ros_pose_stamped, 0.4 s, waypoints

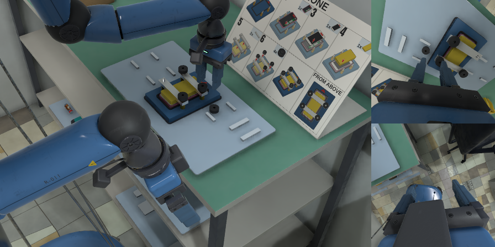R 369 -149 1025, 36 9 -93, 28 -96 2, 94. L 483 278 925, 0 0 -100, -75 66 0, 36. Base. Camera 324 -647 1723, 8 69 -72, 100 -10 1
right_pose: {position: {x: 0.3688, y: -0.1492, z: 1.0249}, orientation: {x: -0.972, y: -0.138, z: -0.189, w: 0.017}}
right_gripper: {position: 0.0940}
left_pose: {position: {x: 0.4828, y: 0.2775, z: 0.9251}, orientation: {x: -0.413, y: 0.911, z: 0.002, w: 0.002}}
left_gripper: {position: 0.0365}
base: {forward: 0.0000, left: 0.0000, turn_left: 0.000}

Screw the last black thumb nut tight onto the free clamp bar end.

right_pose: {position: {x: 0.3688, y: -0.1492, z: 1.0249}, orientation: {x: -0.972, y: -0.138, z: -0.189, w: 0.018}}
left_pose: {position: {x: 0.4965, y: 0.2563, z: 0.9061}, orientation: {x: -0.685, y: 0.729, z: 0.000, w: 0.002}}
base: {forward: 0.0000, left: 0.0002, turn_left: 0.000}
